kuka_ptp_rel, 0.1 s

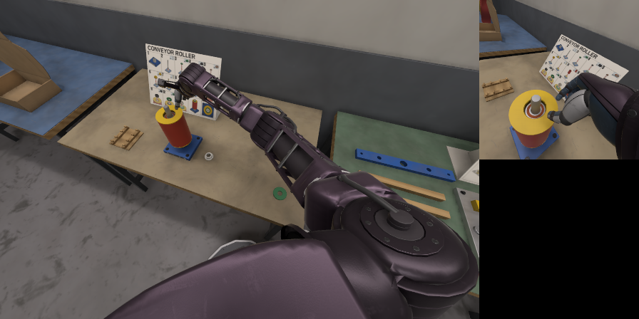R joints 62 11 -50 63 37 -59 57, 683 12 260, 8 45 -89, 99 -16 1, 14, tips 12 21 105, 13 58 105, 5 37 62, -8 34 55, -18 33 50. Torso joints 768. Base. Camera 116 -26 694, 49 -19 -85, -36 -93 0

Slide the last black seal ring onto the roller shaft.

PTP_REL {A1 -1.55, A2 1.89, A3 0.03, A4 3.72, A5 -1.25, A6 -1.54, A7 2.05}
GRIP(23.7)
SET_thumb({thumb_x 0.2, thumb_y -11.7, thumb_z 0.0})
SET_index({index_x -0.5, index_y 12.7, index_z -0.3})
